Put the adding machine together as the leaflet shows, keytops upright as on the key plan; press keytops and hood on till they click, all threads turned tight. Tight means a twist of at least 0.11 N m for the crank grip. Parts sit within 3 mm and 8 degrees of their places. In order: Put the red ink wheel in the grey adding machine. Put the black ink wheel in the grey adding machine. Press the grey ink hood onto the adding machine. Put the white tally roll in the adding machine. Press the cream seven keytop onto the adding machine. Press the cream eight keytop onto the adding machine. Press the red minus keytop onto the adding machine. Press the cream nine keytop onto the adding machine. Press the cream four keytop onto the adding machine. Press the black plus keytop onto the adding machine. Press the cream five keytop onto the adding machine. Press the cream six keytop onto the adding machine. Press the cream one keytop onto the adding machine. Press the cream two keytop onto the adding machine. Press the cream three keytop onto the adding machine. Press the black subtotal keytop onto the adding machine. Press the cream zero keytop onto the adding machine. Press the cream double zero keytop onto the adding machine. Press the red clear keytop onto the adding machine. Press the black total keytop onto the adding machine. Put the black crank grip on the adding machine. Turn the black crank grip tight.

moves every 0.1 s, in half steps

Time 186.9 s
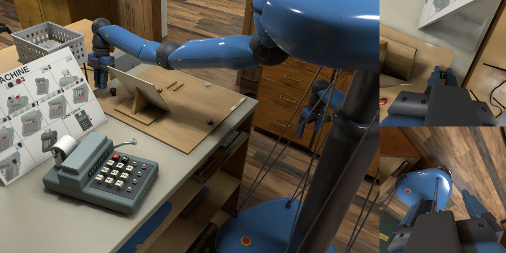C538 R637737544500600500588500547094e675675473 L414680544489597477409500542018e486630512

L513434504
L515456490498500500500
L510480488
hold
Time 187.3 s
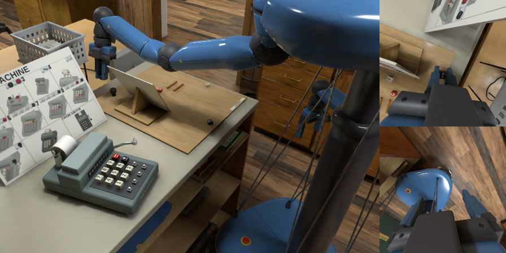C538 R637737544500600500588500547094e675675473 L416672543489597476409500542018e487632512

hold
hold
hold
R500494500 L500492500
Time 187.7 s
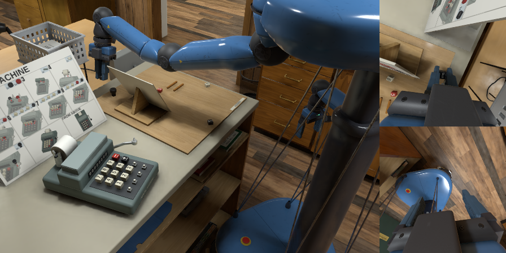C538 R637737544500600500588500547094e675675473 L416672543489597476409500542018e487632512

R500482500e498484500 L500482498e500484500
R500470500e498468500 L500470498e500470498
R500460500e500460500 L500460500e500460500
R502452500e500460500 L502454500e500458500
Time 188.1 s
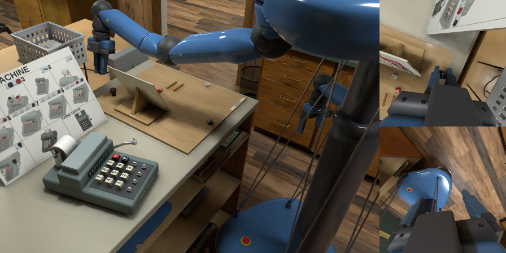C538 R637729544500600500588500547094e675669473 L416665543489597476409500542018e487626512

R502450500e500458500 L502450500e500456500
R500454500e500458500 L500452500e500456500
R500458500e500458500 L500456500e500456500
R500460500e500458500 L500458500e500458500
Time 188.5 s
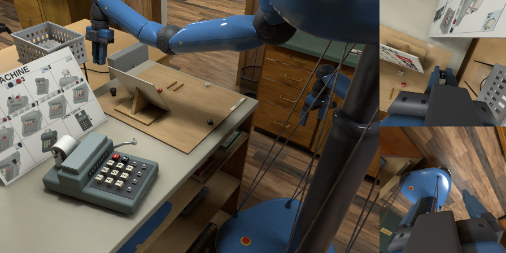C538 R637719544500600500588500547094e675660473 L416654543489597476409500542018e487616513

R500460500e500460500 L500460500e500460500
R500458500e500460500 L500458500e500460500
R500458500e500460500 L500458500e500460500
R500462500e500460500 L500462500e500460500
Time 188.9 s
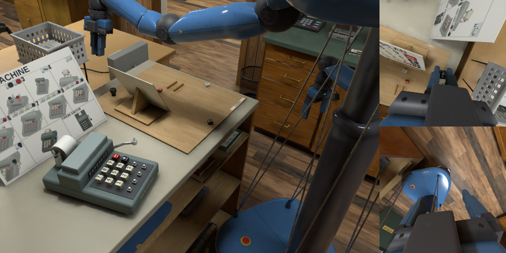C538 R637710544500600500588500547094e675651473 L416645543489597476409500542018e487607513

R500460500e500460500 L500460500e500460500
R500460500e500460500 L500460500e500460500
R500460500e500460500 L500460500e500460500
R500460500e500460500 L502460500e500460500
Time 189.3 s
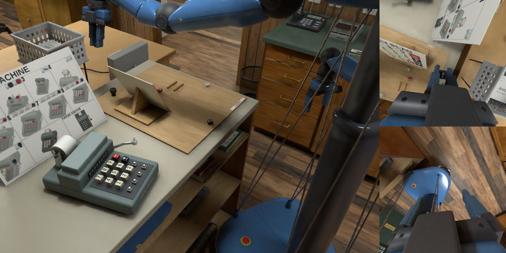C538 R637702544500600500588500547094e675642473 L416638543489597476409500542018e487598513

R500460500e500460500 L502460500e500460500
R500464500e500458500 L500462500e500460500
R500472500e500458500 L500470500e502462498
R502482500e500472500 L500482498e502476498
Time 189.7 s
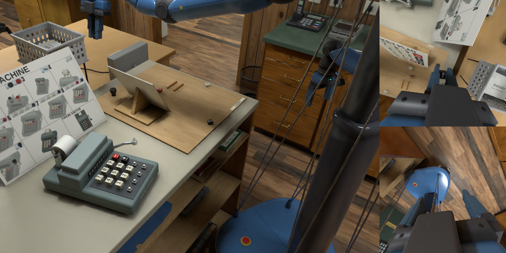C538 R637694544500600500588500547094e675633474 L416629543489597476409500542018e487589513

hold
R500498500 L500500500
hold
hold
hold
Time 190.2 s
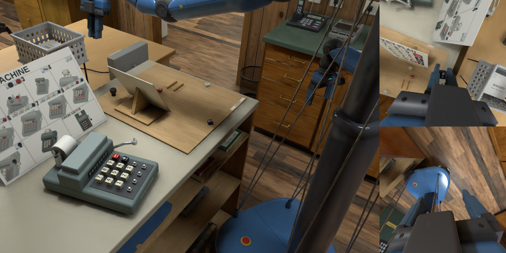C538 R637694544500600500588500547094e675631473 L416629543489597476409500542018e487589512

L505512481500500502500
L510528458501500506500
R500498498 L515548431501498508500
R500498498 L522558411501496508500
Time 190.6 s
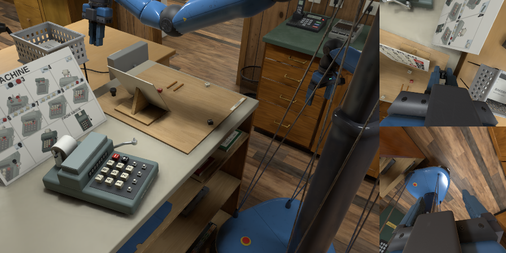C538 R637694544500600500588500547094e675631473 L418635534485596477409496541018e491602507

L530564398501498508500
L534562393501498508500
L537558391
L541554390500498502500
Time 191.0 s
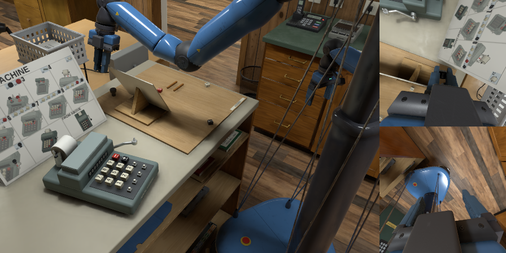C538 R637694544500600500588500547094e675631473 L426649511480596478409490540018e504623491

L545548390
L547544387498498498500
L549538387497498496500
L551534387499498496500
